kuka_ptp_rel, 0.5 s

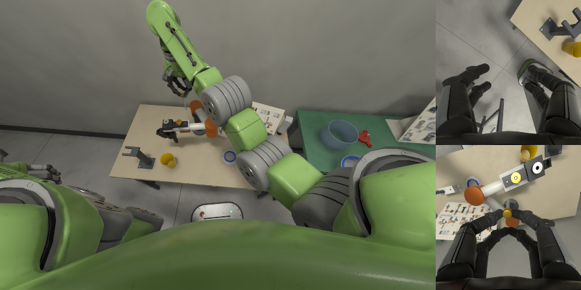R joints -30 59 41 8 53 -138 13, 607 103 1195, -1 -1 -100, 35 94 -1, 10, tips 19 -14 146, 18 12 146, -18 5 146, -18 -6 146. L joints 66 -1 83 37 105 165 155, 266 616 1119, 0 0 -100, 44 -90 0, 65, tips 18 40 146, 18 -40 146, -18 -40 146, -18 40 146. Torso joints 829. Base. Camera 97 -2 1655, 45 -4 -89, -9 -100 0

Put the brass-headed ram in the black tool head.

R: PTP_REL {A1 -9.25, A2 8.61, A3 -12.87, A4 2.43, A5 -2.22, A6 3.59, A7 -10.80}
R: GRIP(0.0)
L: PTP_REL {A1 -0.13, A2 -0.28, A3 0.34, A4 0.00, A5 -0.14, A6 0.09, A7 0.02}
L: GRIP(65.3)
